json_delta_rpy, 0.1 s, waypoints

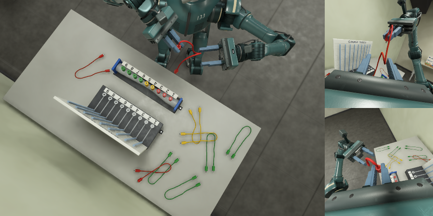R 434 -42 534, 38 69 -62, 87 -49 -1, 13. L 431 57 470, 26 -96 7, -97 -26 0, 45. Base. Camera 737 -56 1187, -13 -2 -99, -13 99 0

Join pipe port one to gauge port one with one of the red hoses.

{"right": {"position": {"x": -0.4, "y": 0.5, "z": -0.4}, "rotation": {"roll": -0.3, "pitch": 0.0, "yaw": 0.6}, "grip": 0.00}, "left": {"position": {"x": -5.2, "y": 19.5, "z": -1.8}, "rotation": {"roll": 0.7, "pitch": 0.3, "yaw": 0.0}}, "base": {"forward": -0.1, "left": -0.1, "turn_left": 0.0}}
